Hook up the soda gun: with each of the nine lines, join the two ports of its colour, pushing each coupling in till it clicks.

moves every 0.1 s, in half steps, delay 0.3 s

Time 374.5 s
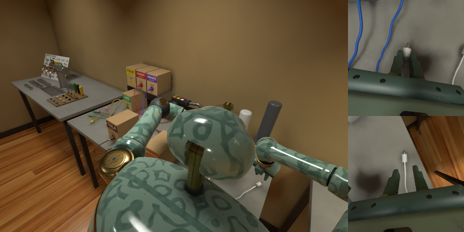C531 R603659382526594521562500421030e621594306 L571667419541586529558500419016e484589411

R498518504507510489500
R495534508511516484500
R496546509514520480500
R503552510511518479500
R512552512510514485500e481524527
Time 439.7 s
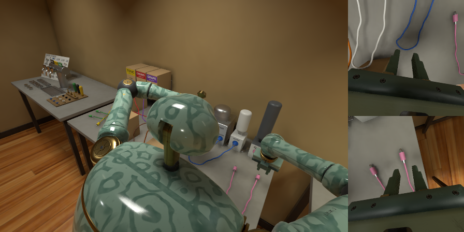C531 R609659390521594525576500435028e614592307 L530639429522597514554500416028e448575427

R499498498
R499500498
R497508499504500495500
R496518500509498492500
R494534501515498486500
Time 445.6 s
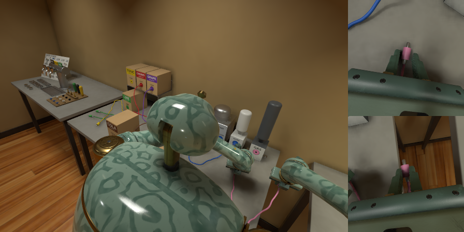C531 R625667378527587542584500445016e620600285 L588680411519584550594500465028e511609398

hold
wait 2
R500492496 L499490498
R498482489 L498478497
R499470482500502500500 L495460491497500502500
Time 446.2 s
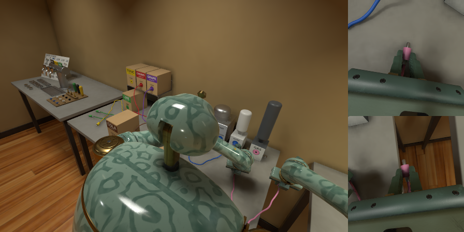C531 R625667377527587542584500445016e620600285 L588680411519584550594500465016e511609398

R499460475 L491442485493500504500
R498450469498502501500 L486426476489502504500
R496440463498504501500 L478416471489504504500
R497434460500504500500 L466410474490510503500
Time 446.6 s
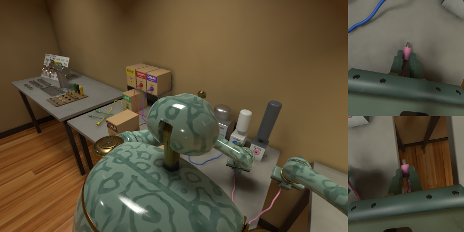C531 R625663375528586542583500445016e620599282 L587676411519585550594500465016e511606399

R499432459500504500500 L455410478495514503500
R497434460500504500500 L444410484501520502500e445428537
R498436462498504501500 L438412490504524500500e435430539
R498446466497504499500 L442422492503524498500e434440534
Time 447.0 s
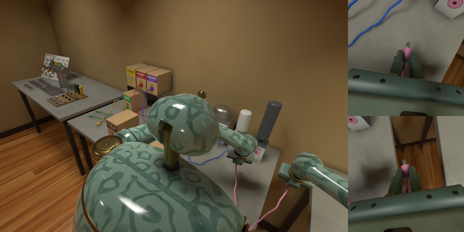C531 R625651368528587541582500443016e619595273 L583658405519589542592499461016e506594405

R498456473 L451436496503520498500
R499468482500502500500 L467454496503514501500
R499478487 L479470496503508501500
R500488493 L489486497502504499500
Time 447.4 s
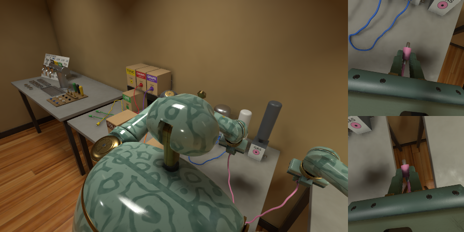C531 R625637359530587540580500440016e617591265 L570639402527587541584499446016e493579413

R501496497 L496494500
hold
hold
hold
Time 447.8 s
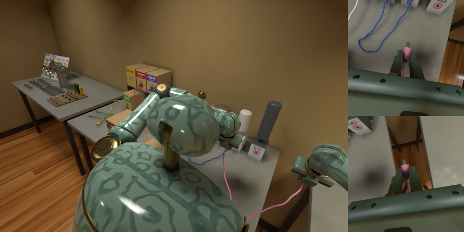C531 R625632356530587540580500440016e617591262 L565633402530586540580500440016e487574415

hold
B501504500
B505514501
B510528501
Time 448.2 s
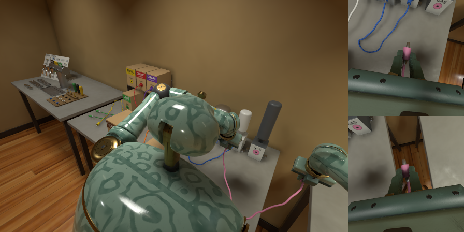C531 R625632356530587540580500439016e617591262 L565632402530586540580500440016e486574415

B514540502
B517549502
B519554502
B519554502
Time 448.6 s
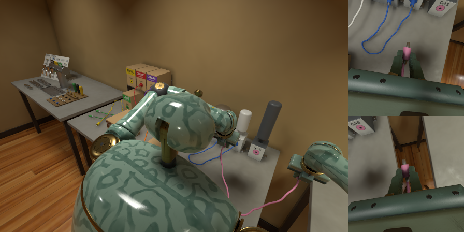C531 R622633361530587540580501440016e613591268 L562632407530586541580500440016e483574420

B518551502
B515545501
B511535501
B507522501
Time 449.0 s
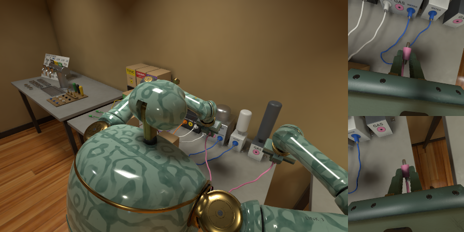C531 R608632383530587540580500440016e600591289 L547632428530586540580500440016e469574441

hold
hold
L501498495501500502500
hold
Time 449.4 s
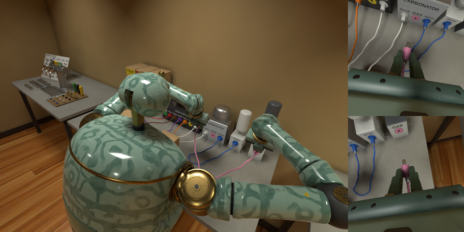C531 R598632398530587540580500440016e591591303 L537632443530586540580499441016e459574454

L497500502
hold
hold
hold
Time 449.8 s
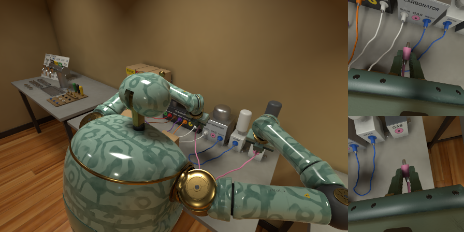C531 R598632397530587540580500440016e591591303 L538632442530587541580500441016e459574454

hold
hold
hold
hold
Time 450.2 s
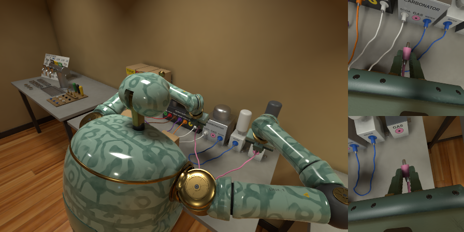C531 R598632397530587540580500440016e591591303 L538632442530587540580500441016e459574454

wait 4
R501508506 L505508501
R506520515502500499500 L513520506
R512540528 L524538514502502499500
R516556539503502498500 L536554521503502498500
R523568551504502495500 L546568526504502495500
R526576556504502495500 L551574528504502495500
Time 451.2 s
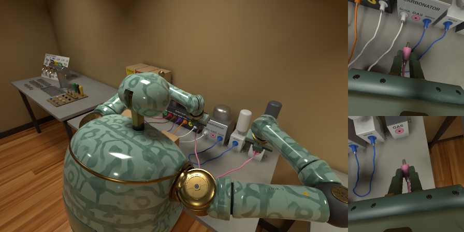C531 R599635399530587540580500440016e592591305 L539635443529587540581500441016e461576454

R528578555 L550576529504502495500
R527572549503500498500 L543568530
R526562545503500498500 L537560531502502496500
R526556540e499520545 L531554533
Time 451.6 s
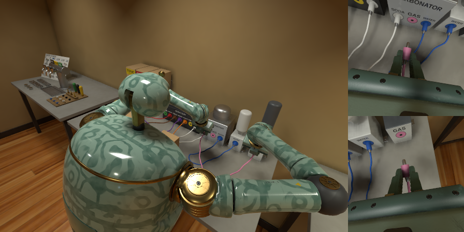C531 R604649410532585541579500439016e594596315 L549649448531585542580500440016e467588454

R524546532 L525544530502502499500
R520534525 L519534524
R515524517502500499500 L513524518
R509514511 L506514510
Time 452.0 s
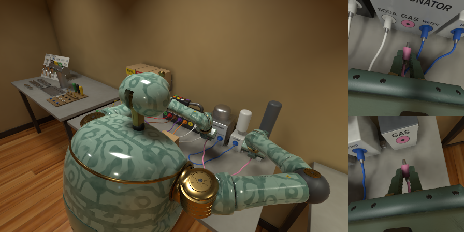C531 R610664420533584542579500439016e594601326 L558663455533584543579500439016e472600452

R503506505 L502506503
hold
hold
hold
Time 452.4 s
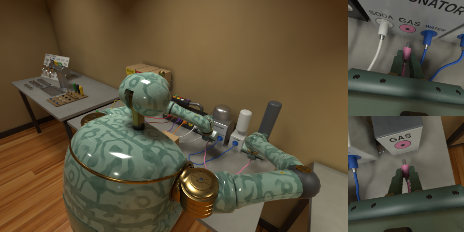C531 R613671424533584543579500439016e594604330 L561669460533584543579500439016e474605450

R512496509
R526494520
R523496519
R514498515
R510496513
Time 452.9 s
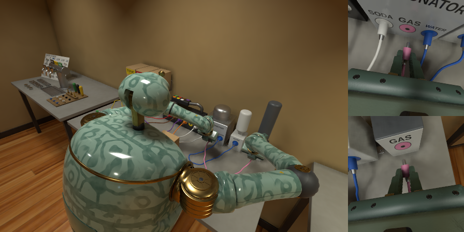C531 R614671425533584543579500439016e594605332 L561669460533584543579500439016e474606450

R509498511
R509498511
R506498510
R505498509
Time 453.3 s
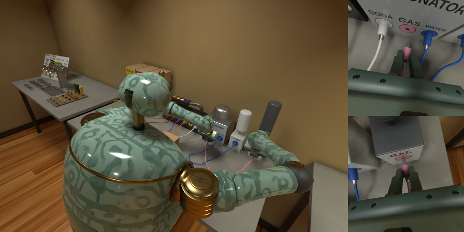C531 R618670429533584543579500439016e593605336 L561669460533584543579500439016e474606450

hold
hold
R507498508
R511498514
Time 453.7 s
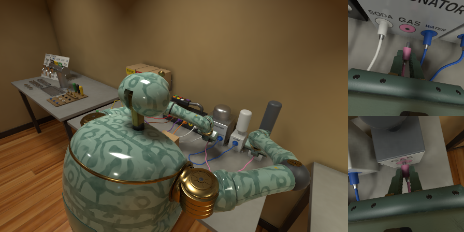C531 R620670431533584543579500439016e592605338 L561669460533584543579500439016e474606450

R514498520
R518498522
R513498518
R514496515504500495500
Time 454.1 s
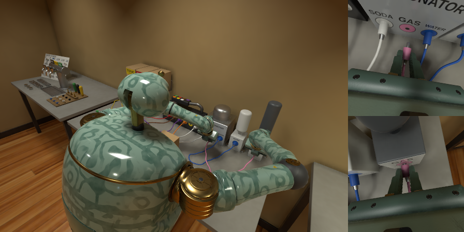C531 R620670432532585542579500439016e592606339 L561669459533584543579500439016e474606450

hold
hold
hold
R506498506
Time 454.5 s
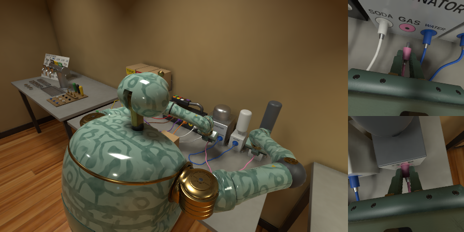C531 R621670432532585541579500439016e592606341 L561669459533584543579500439016e474606450

R499498498
R496498498
hold
hold
hold
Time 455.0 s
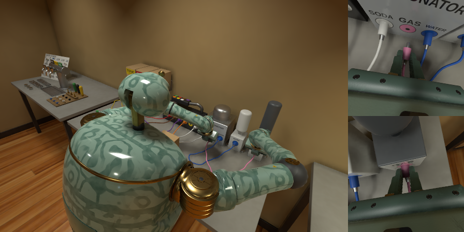C531 R621670432533584542579499439016e592606339 L561669460533584543579500439016e474606450

R497498499501500502512
hold
hold
hold
hold
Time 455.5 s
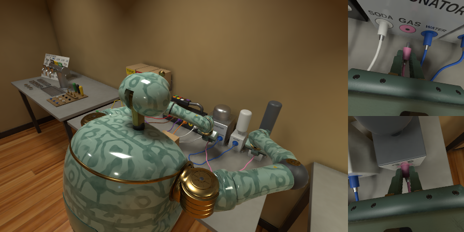C531 R621670432533584543579500439024e592606339 L561669460533584543579500439016e474606450

hold
R499498498
R497492495e501488495
R492484491
R485472483
R479462473497500502500
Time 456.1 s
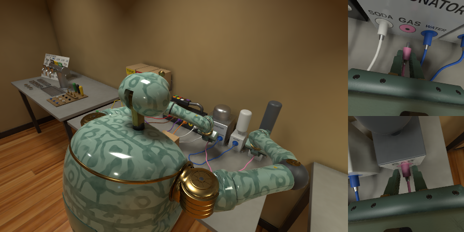C531 R621670432533584543579500439028e592606338 L561669460533584543579500439016e474606450

R469452460494500506500
R462442451489500509500
R462432451486500511500
R466422458485500514500
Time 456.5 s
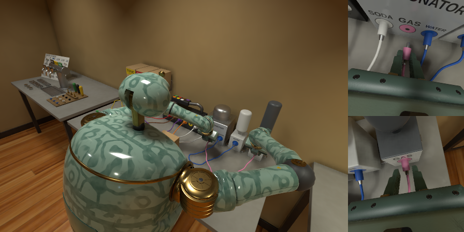C531 R618665429533584543579500439028e593602334 L561669460533584543579500439016e474606450

R474410469485500514500
R484404481486500511500
R490394492487500510500e487442517
R495394499487498510500e482440525 Le500500500
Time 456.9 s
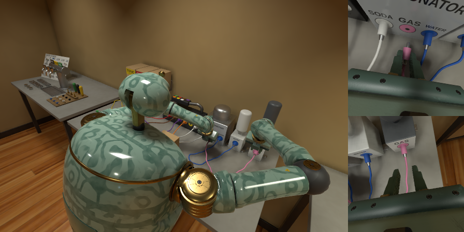C531 R610650418526590535579501439028e593594327 L561669460533584543579500439016e474606450

R492404510491494505500
R487422526498490501496
R481442551507484496500
R474464574514478492497
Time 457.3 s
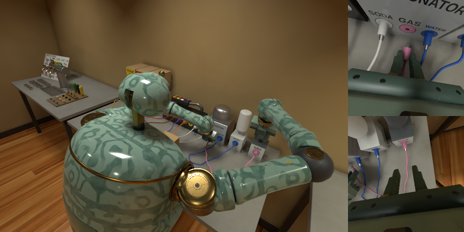C531 R608628416519595526579501439028e591583329 L561669460533584543579500439016e474606450

R466480592519472489500
R462492604524468486496
R460496610530468487500
R458494609531468489496
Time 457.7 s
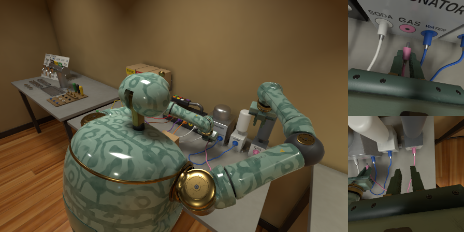C531 R604616427518593532586501449021e588578338 L561669460533584543579500439016e474606450

R458494609530466492500
R456494607531466493497e484530551
R455494608532466495500e479532554
R454494606533466497500e474540562
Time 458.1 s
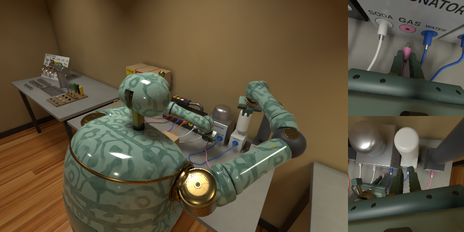C531 R596614450515583553596501471013e586583349 L561669460533584543579500439016e474606450

R458500597530470499500e468542561
R461506588525474499500
R471512568521480499500
R481518551514486501503
